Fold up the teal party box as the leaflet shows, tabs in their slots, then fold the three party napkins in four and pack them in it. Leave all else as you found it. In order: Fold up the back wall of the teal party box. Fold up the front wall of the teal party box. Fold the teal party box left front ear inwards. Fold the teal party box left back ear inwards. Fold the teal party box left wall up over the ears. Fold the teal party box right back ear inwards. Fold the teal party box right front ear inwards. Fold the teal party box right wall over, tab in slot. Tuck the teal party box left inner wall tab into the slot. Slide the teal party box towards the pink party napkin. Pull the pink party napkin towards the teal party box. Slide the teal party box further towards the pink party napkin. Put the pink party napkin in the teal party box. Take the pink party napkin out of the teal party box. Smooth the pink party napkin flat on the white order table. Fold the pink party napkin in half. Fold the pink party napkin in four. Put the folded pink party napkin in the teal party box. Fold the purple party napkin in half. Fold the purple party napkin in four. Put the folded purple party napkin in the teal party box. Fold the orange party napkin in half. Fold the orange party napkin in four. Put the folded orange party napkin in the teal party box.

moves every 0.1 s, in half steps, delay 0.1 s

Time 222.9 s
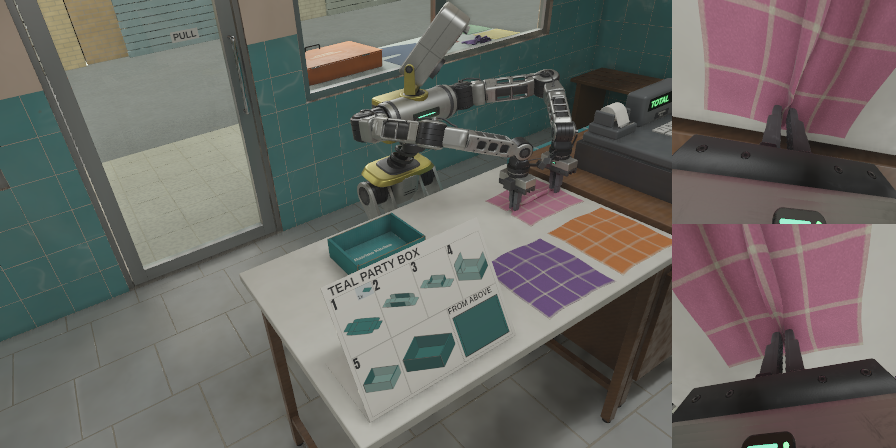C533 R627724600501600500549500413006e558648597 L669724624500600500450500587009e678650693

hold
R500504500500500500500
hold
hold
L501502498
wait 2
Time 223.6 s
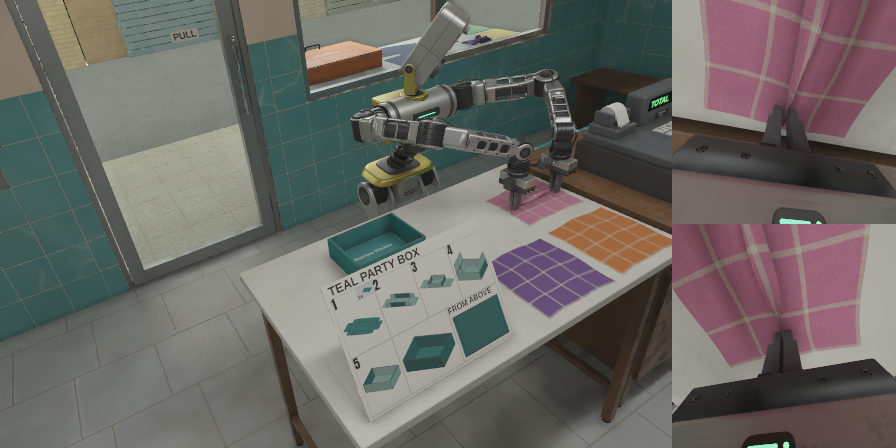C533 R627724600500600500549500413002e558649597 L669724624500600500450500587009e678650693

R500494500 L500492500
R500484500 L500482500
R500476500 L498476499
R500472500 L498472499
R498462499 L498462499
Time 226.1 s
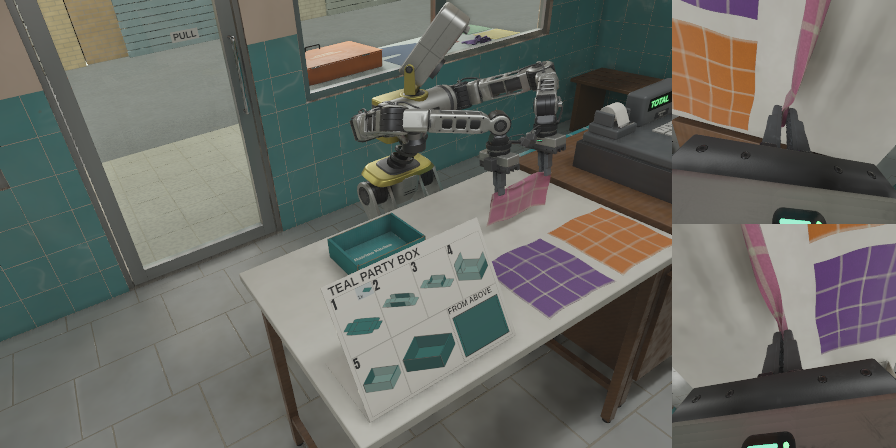C533 R602689566507599488549486414002e527630586 L643689589507599487451514586009e661635664

R463500446494500498500 L463498446495500496500
R470502457494500498500 L471500455494500498500
R478504466494500498500 L481504465494500498500
R485506471 L485506471495500496500
R485506473497500498500 L485506473497500498500
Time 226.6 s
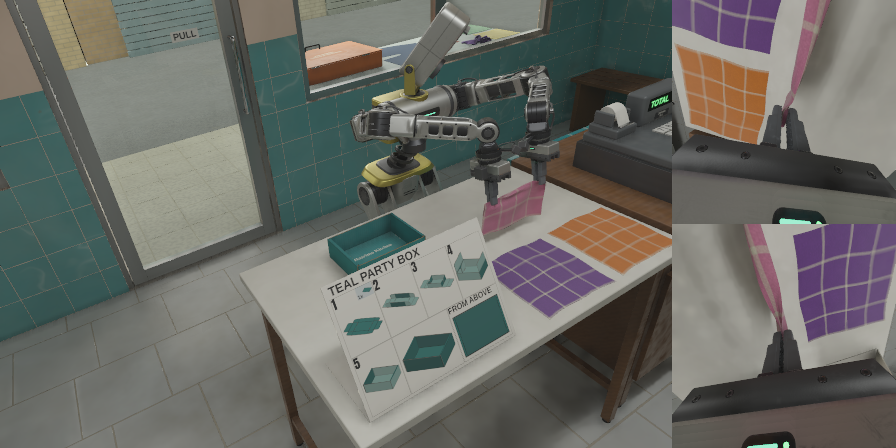C533 R594690555509598483549481415002e520632584 L636689578510598483451520585009e653635655

R491504483 L491504483
L496500495497502500500
L502500501
hold
hold
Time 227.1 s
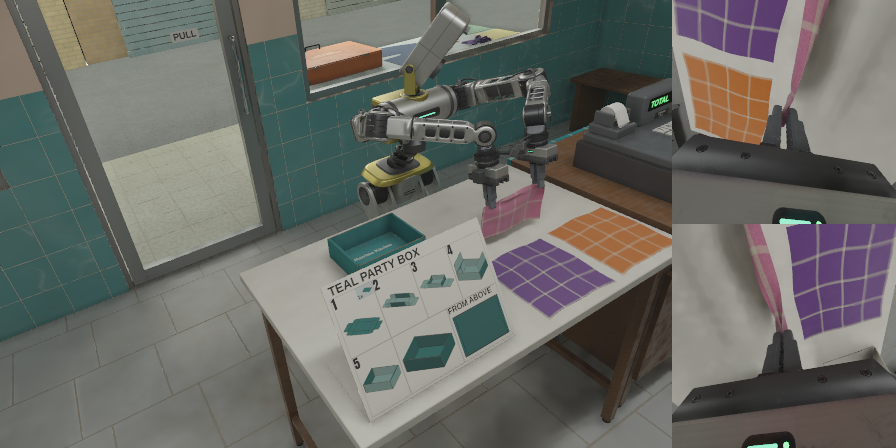C533 R593690552510598482548480415002e518632583 L635690575510598482452521585009e652636654

hold
hold
hold
hold
hold
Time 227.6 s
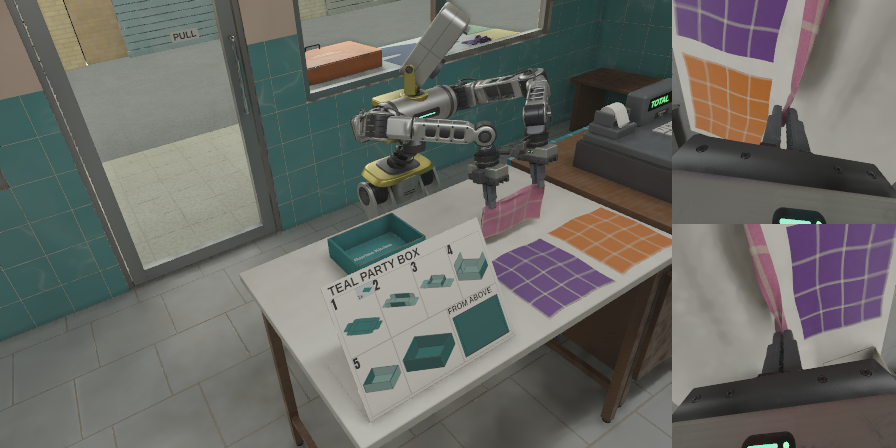C533 R593690552510598482548480415002e518632583 L635690575510598482452521585009e652636654

hold
hold
R500512503 L500512503
R502526507 L499526507
R501532508e501504498 L503532510
R500532510 L501532511
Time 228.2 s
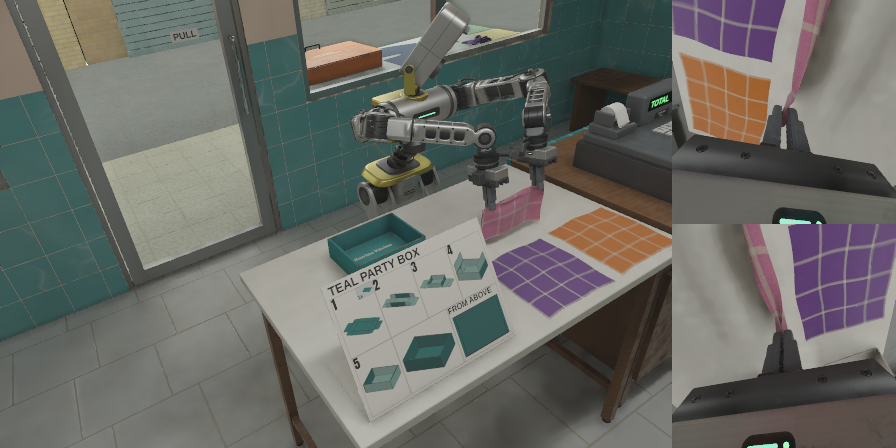C533 R593694553510598482548480415002e519633583 L635694576510598482452521585009e654638655

R497534523498500499500 L497536523498498499500e516502515
R492540534497500498500 L492540534497500498500
R485538536495500496500 L486538537497500498500
R480536535495500496500 L480538535497500498500
R479536534495500496500 L479536534495500496500
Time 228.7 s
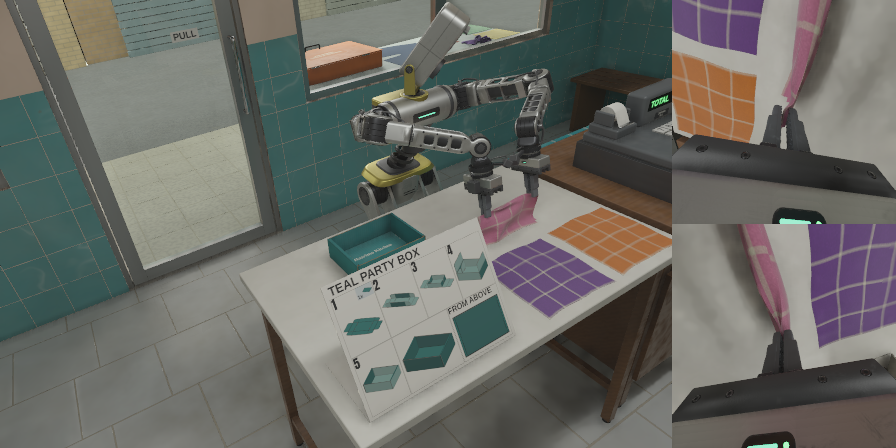C533 R591704561512597480548476415002e514634582 L633704584512597480452524585009e658639659

R479536534495500496500 L479536534495500496500
R480536535495500496500 L480536533494500498500
R482536534495500496500 L482536534494500498500
R482530529496500499500 L482530529497500498500
R483524525496500499500 L485524526497500498500e502496504
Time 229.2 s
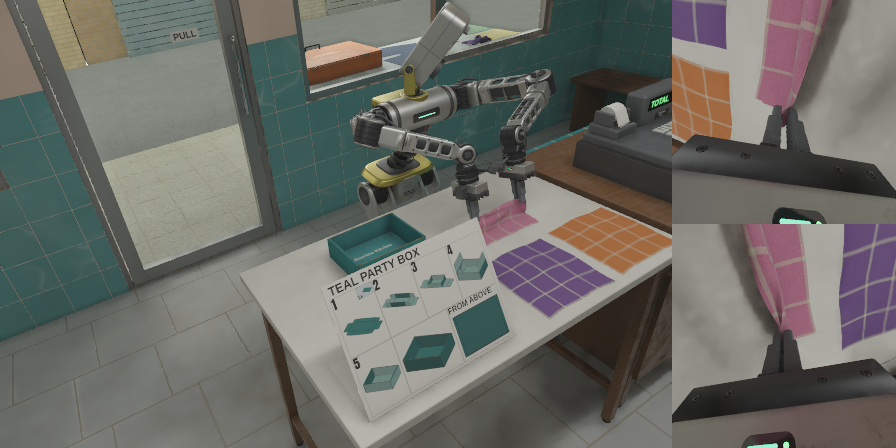C533 R586713570515596475547471417002e509636581 L627713593515596474453529583009e662641662

R484522523497500498500 L486522525497500498500
R484522523497500498500e494498501 L486520525497500498500
R486522525497500498500 L484522523497500498500
R488518521494500498500 L487520523497500498500
R492512514 L492512514
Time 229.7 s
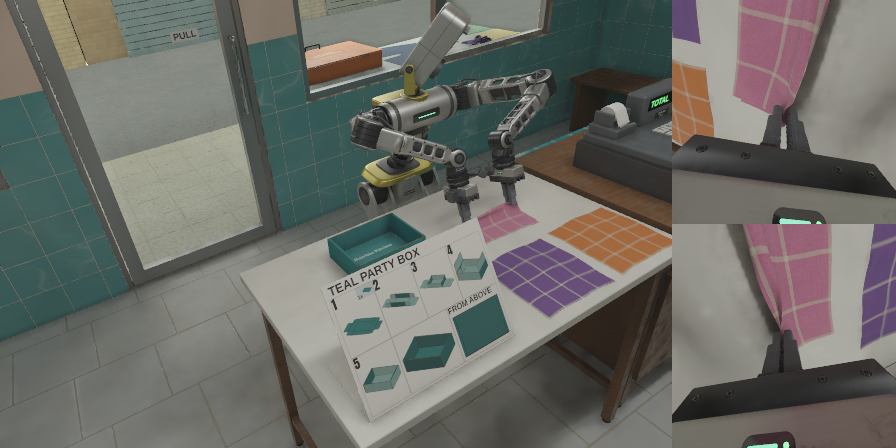C533 R582719577517594472546467418002e508636581 L623719600517594471454533582009e662641662

L496504505
hold
L500500500
R500500500500500500511 L500500500500500500504
hold
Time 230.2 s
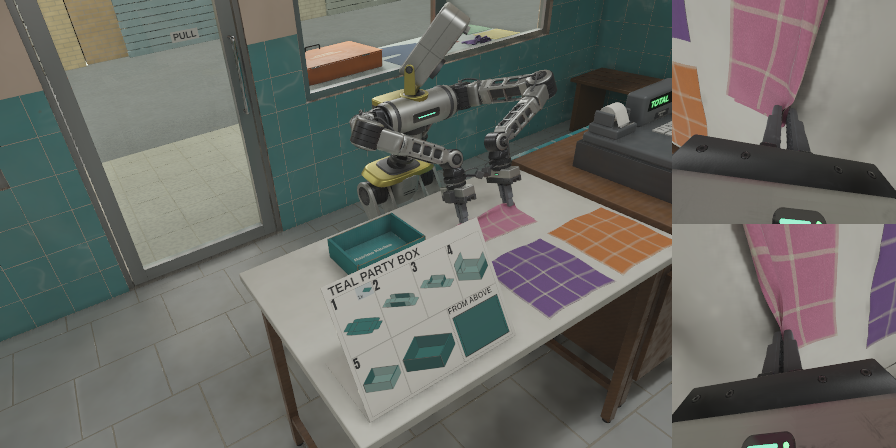C533 R581720578517594471546466418011e508636581 L622720601517594471454534582013e662641662

hold
hold
R499500502500500500513 L499500502500500500513
hold
L500500503
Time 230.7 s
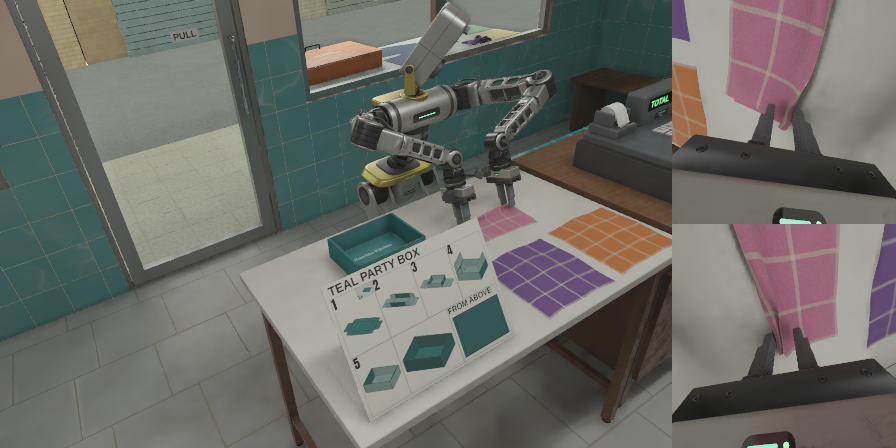C533 R581720578517594471546466418026e508636581 L622720601517594471454534582026e662641662

R499498502 L500498503
R496498505 L496498505
R492496514 L490496513
R488494521 L487496520
R485494526 L486494525
